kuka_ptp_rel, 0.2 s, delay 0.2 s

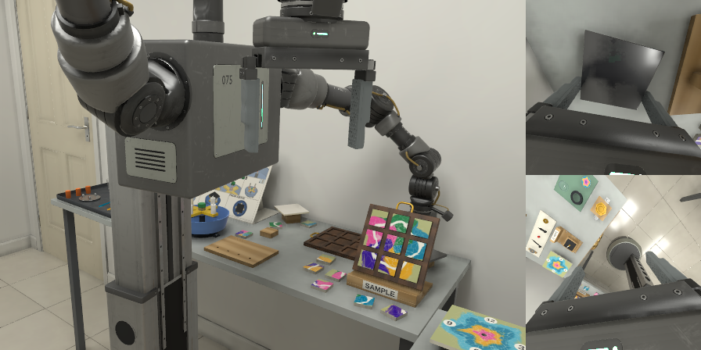R joints 154 43 -128 121 -77 42 -156, 403 -330 1337, 0 0 -100, -72 -70 0, 110. L joints 73 65 -121 68 -44 9 -109, 413 634 849, 0 0 -100, -47 -88 0, 106. Torso joints 879. Base. Camera 580 -770 1415, -45 86 -24, 89 46 2

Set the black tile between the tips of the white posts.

R: PTP_REL {A1 -0.10, A2 -0.12, A3 0.00, A4 -0.12, A5 0.03, A6 0.00, A7 -0.01}
L: PTP_REL {A1 1.65, A2 0.93, A3 0.27, A4 1.33, A5 -1.78, A6 -0.48, A7 -0.18}
L: GRIP(96.5)
